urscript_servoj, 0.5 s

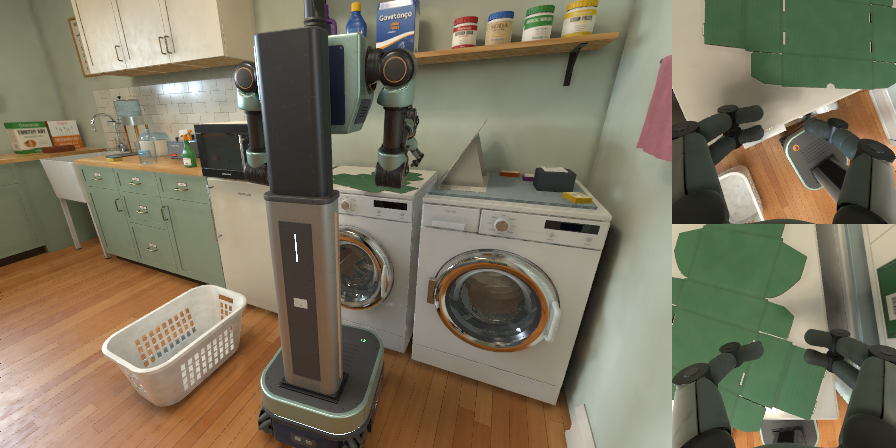R joints 8 -5 120 -3 -98 100, 529 -218 952, 51 2 -86, -18 -98 -12, 40, tips 0 -29 129, 12 28 130, -12 28 131. L joints 1 7 130 28 -106 74, 447 171 955, 35 -36 -87, -54 -83 12, 40, tips 0 29 130, 12 -28 130, -12 -28 130. Torso joints 745. Base. Camera -901 -397 1195, 88 33 -35, 34 -94 -3
servoj([0.1396, -0.0795, 2.1004, -0.0569, -1.7091, 1.7501]) # right
rq_move(174) # right
set_thumb([0.000, -0.029, 0.129]) # right
set_index([0.012, 0.028, 0.130]) # right
set_middle([-0.012, 0.028, 0.131]) # right
servoj([0.0194, 0.1153, 2.2627, 0.4914, -1.8446, 1.2880]) # left
rq_move(175) # left
set_thumb([0.000, 0.029, 0.130]) # left
set_index([0.012, -0.028, 0.130]) # left
set_middle([-0.012, -0.028, 0.130]) # left
set_torso([0.745])
set_base([0.000, 0.000, 0.0000])

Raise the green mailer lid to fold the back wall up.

servoj([0.1459, -0.1025, 1.8697, -0.0709, -1.4899, 1.7405]) # right
set_index([0.012, 0.027, 0.131]) # right
servoj([0.2875, -0.1208, 1.8149, 0.2420, -1.7138, 1.1259]) # left
rq_move(174) # left
set_thumb([0.000, 0.029, 0.129]) # left
set_index([0.012, -0.028, 0.131]) # left
set_middle([-0.012, -0.027, 0.131]) # left
